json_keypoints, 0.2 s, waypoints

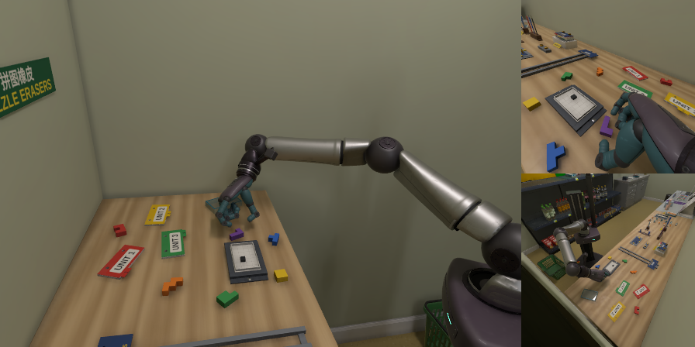R 667 40 29, -38 32 -87, 58 81 5, 31, tips 16 16 107, 16 79 107, 6 44 74, -10 41 66, -21 39 60. Base. Camera 361 713 512, 32 -85 -41, -93 -37 4
{"arm": {"points": [713.3, 1.5, 132.7, 652.7, 19.6, 27.6, 682.1, 60.7, 30.0], "thumb": [15.8, 15.6, 107.0], "index": [16.1, 78.7, 107.4], "middle": [6.2, 43.5, 74.3], "ring": [-10.2, 40.6, 66.2], "little": [-21.2, 38.8, 59.8]}, "base": [0.0, 0.0, 0.000]}

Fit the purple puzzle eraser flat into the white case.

{"arm": {"points": [714.1, 9.6, 128.0, 653.6, 27.9, 22.9, 682.8, 68.7, 25.2], "thumb": [15.3, 15.7, 107.4], "middle": [6.1, 43.7, 73.8], "ring": [-10.3, 40.6, 66.2], "little": [-20.9, 39.5, 59.2]}, "base": [0.1, 0.1, 0.000]}
